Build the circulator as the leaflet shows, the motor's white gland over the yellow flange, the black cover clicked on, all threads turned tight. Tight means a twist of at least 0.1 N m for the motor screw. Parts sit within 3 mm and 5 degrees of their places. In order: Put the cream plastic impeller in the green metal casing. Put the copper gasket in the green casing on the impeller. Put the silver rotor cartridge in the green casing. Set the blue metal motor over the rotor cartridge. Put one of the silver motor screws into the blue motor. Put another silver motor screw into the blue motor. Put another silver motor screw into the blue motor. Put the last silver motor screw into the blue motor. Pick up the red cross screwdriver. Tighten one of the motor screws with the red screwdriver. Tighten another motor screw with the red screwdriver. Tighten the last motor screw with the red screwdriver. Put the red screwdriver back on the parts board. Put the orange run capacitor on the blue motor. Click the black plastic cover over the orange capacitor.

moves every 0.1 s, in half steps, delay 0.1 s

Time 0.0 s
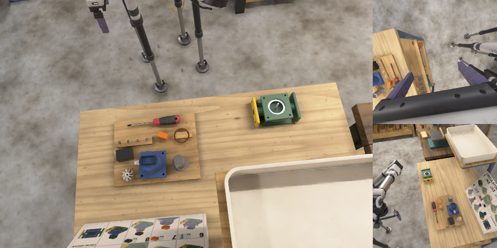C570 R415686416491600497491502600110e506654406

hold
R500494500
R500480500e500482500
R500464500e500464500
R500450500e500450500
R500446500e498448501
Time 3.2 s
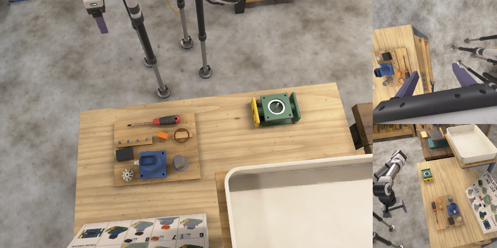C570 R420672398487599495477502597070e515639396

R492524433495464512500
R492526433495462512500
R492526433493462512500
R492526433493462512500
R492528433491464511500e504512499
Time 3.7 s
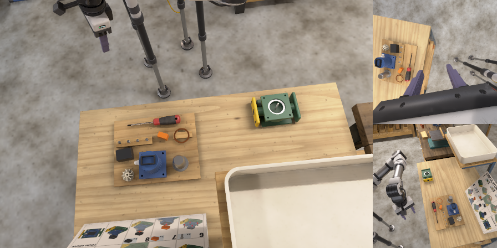C570 R418678382480597486447501585056e518642397

R493530435491464511500
R494532437490464509500
R495532437490462509500
R495532437490462509500
R495534437488462508500
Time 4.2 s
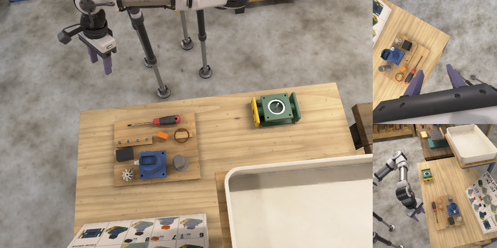C570 R416686365479594472422501563056e517643396

R496534439488464508500
R496534439487464506500
R496534439487462506500
R498534438487462504500
R498532438487462504500
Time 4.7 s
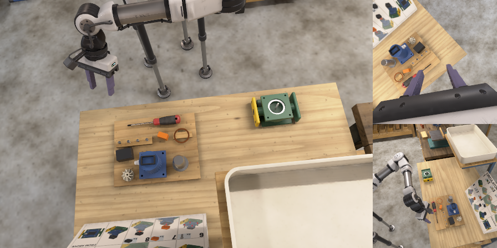C570 R415695349486589456406501533056e512644392

R498534438487464504500
R498534438486464502500
R499536440488464502500
R499538442487462500500
R502540443487462500500
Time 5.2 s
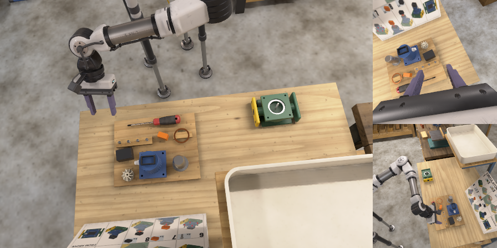C570 R414704333500583445400501501056e501647386

R502540445485462498500
R500540446485464498500
R501540448487464498500
R501540448489462497500
R501540448488462495500
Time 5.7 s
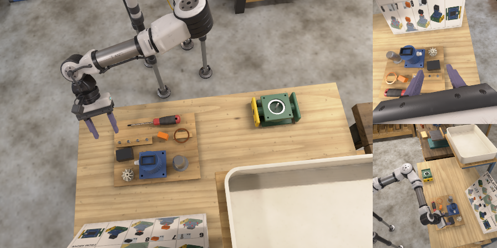C570 R414715319520576439405500469056e486654380

R501540449488464493500
R501534454488468495500
R501530462490472495500
R500522473493480496500
R501514483495486497500
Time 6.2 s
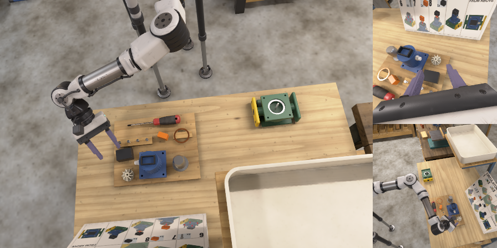C570 R415724308542569441418500442056e470662377

R502506491
R499502498500498500500
hold
hold
hold
R505506494
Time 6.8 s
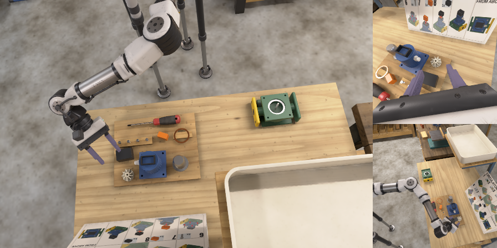C570 R415725306545568442421500439056e469663377

R511514486
R520528477
R524538470
R526546467
R524546468
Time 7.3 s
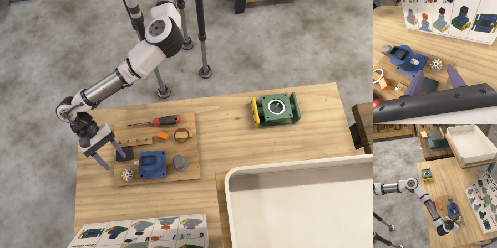C570 R419733300545568442421500439056e469667377

R520536475
R512524484
R504510493
R501504498
hold
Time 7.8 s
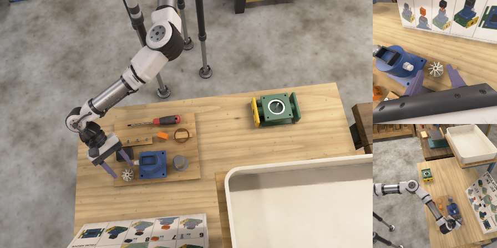C570 R422738296544568442421500439056e469671377

hold
hold
R503506495
R507512489
R512520484
R514524483
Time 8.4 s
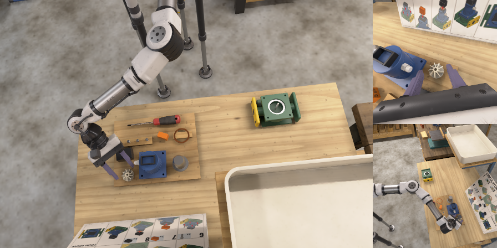C570 R423741294544568442421500439056e469672377

R511520486
R506512492
R503506495
hold
hold
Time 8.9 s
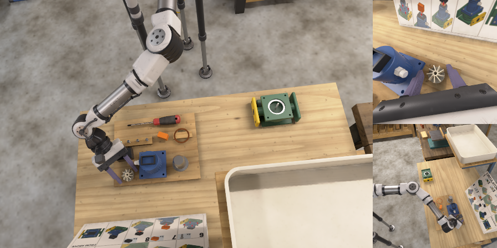C570 R425744292544568442421500439056e468674377

R500500500500500500460
R500500500500500500460
R500500500500500500460
hold
hold
R500500500500500500460
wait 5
R500496500
R500492500
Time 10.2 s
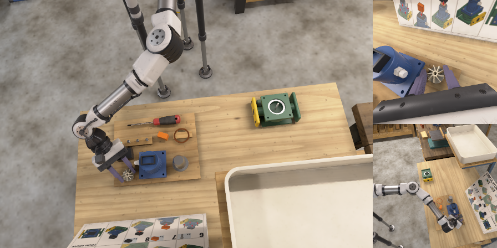C570 R425744292544568442421500439041e468674377

R500488500
R500482500
R500466500
R500448500500502500500
R500428500500504500500
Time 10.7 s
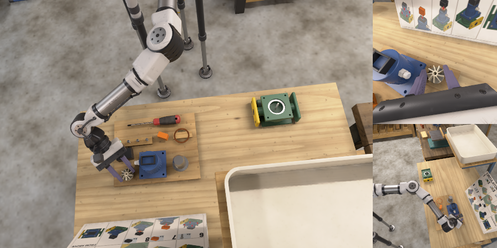C570 R425738292544568442421500439041e470670377

R502414501500504500500
R512410505500504500500
R526418511500506500500
R548442521500506500500
R569462527500506500500
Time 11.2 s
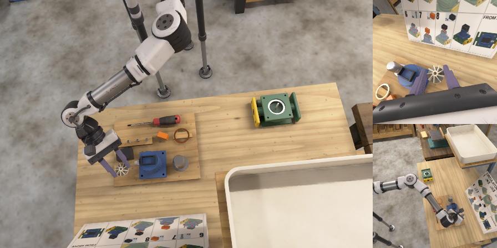C570 R428718294541568440418500443041e481658379

R588484536502506499500
R598498541502506499500
R603504544500506500500
R606504545500506500500
R606504545502506499500e600478555
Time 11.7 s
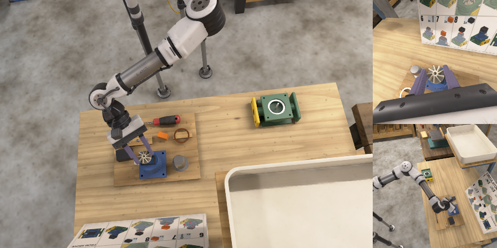C570 R451715304538568437415500448041e508652388

R606504545502506499500e594476562
R606504545500506500500
R606506545500506500500
R604504546500506500500
R604504546502506499500e576480586
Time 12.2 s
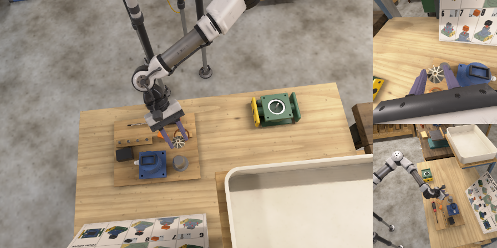C570 R478716315534568435412500453041e531648406

R606502545502506499500
R606504545500506500500
R604504546500506500500
R604504546500506500500e548486598
R606502545500506500500e541482601
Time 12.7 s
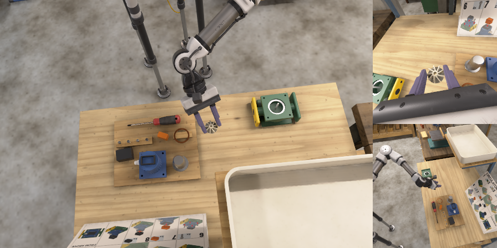C570 R505716327530568434409500458041e547644430

R606504545500506500500e534486600
R606502545500506500500e528490600
R604504546502506499500e526508601
R604504546500506500500e524520601
R603504544500506500500
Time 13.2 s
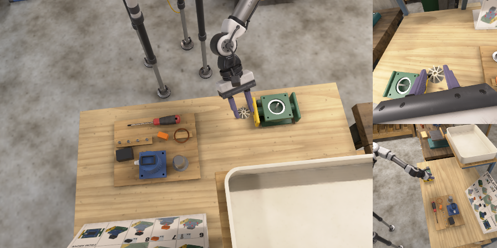C570 R531717338527569432407500463041e554644456

R601506545500506500500
R594512541500506500500
R577520535500506500500e497494547
R558524526500506500500e499498530
R534526515e501504516
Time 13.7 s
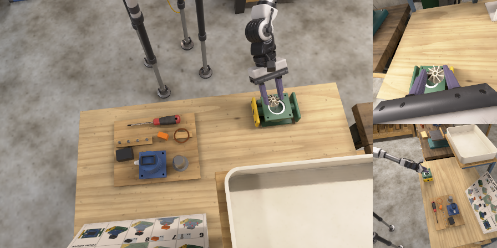C570 R554720348523568431405500469041e555643471

R517524507500502500500e504514505
hold
R502504499
hold
hold
hold
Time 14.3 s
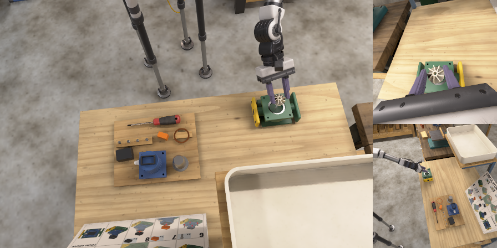C570 R558724349522568430405500470041e555645472

R499502498
R499504496
R500508494
R500508492
R500506494
R501504496
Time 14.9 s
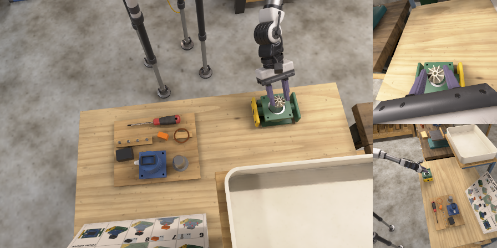C570 R558726348522568430405500470041e556647470

hold
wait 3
R500500500
R499504498
R499508498
R500512500
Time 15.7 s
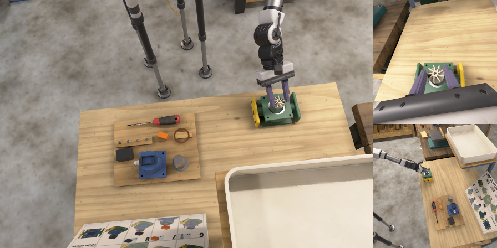C570 R558727347522568430405500470041e556648470

R500512500
R500512500
R500512500
R500514500
R500514500
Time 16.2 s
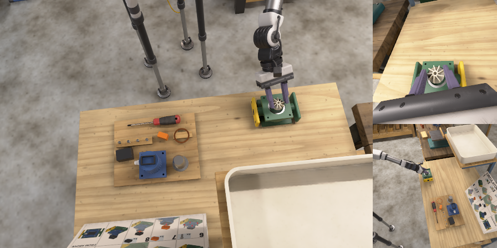C570 R558730347522568430405500470041e557651470

R500512500
R500512500
R500512500
R500512500
R500512500
